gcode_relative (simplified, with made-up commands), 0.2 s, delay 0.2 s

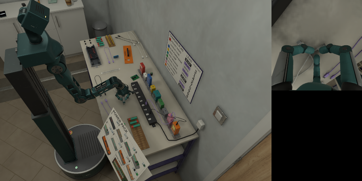R 462 -39 13, -4 -17 -98, -95 -30 9, 16, tips 0 -16 136, 14 8 136, -14 8 136. Base. Camera 204 -963 1298, 23 59 -77, 94 -35 1

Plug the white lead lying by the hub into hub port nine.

G91 G1 X-0.8 Y0.1 Z-9.7 A0.0 B0.0 C0.0 S16.5
